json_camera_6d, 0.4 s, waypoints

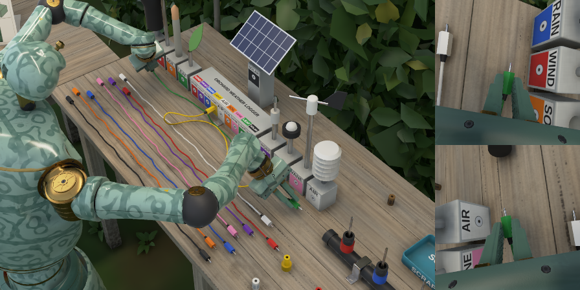R 203 152 1808, 64 67 37, -67 72 -14, 13. L -230 -269 2249, 0 22 98, 83 -55 12, 13. Base. Camera 2279, -3 -71 -71
{"right": {"position": [0.203, 0.152, 1.808], "rotation": [0.369, 0.160, -0.916, -0.674, 0.725, -0.145], "gripper": 0.013}, "left": {"position": [-0.230, -0.269, 2.249], "rotation": [-0.560, -0.807, 0.185, 0.828, -0.546, 0.123], "gripper": 0.013}, "base": [0.000, 0.000, 0.000]}

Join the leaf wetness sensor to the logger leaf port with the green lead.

{"right": {"position": [0.098, 0.109, 1.814], "rotation": [0.643, -0.102, -0.759, -0.364, 0.830, -0.421], "gripper": 0.000}, "left": {"position": [-0.264, -0.244, 2.184], "rotation": [-0.179, -0.951, 0.251, 0.972, -0.211, -0.105], "gripper": 0.000}, "base": [0.000, 0.000, 0.000]}
